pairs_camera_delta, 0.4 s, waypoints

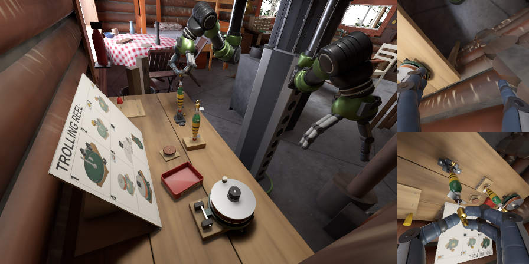R -75 -233 733, -17 97 14, 86 22 -47, 5, tips 0 -13 129, 12 11 131, -12 6 130. L 361 46 473, -16 92 36, 96 23 -16, 126, tips 0 75 145, 12 -74 147, -12 -74 147. Base. Camera 1318, 9 -80 -59

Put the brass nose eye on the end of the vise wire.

R: position x=-1 y=+5 z=+4 rotation rx=+0.1 ry=+1.7 rz=-2.4 grip=-3 thumb thumb_x=+0 thumb_y=+2 thumb_z=-1 index index_x=+0 index_y=-4 index_z=-2 middle middle_x=+0 middle_y=+0 middle_z=+0 | L: position x=+0 y=+0 z=+0 rotation rx=-0.1 ry=+0.0 rz=+0.0 | base forward=+0 left=+0 turn_left=+0.0
